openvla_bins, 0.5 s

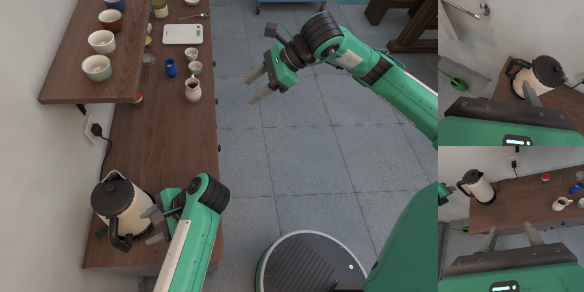R 86 -151 661, -65 42 63, -6 -86 50, 60. L -174 203 608, -73 49 48, -33 -86 38, 53. Camera 885, 2 -50 -86

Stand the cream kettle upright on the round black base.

done
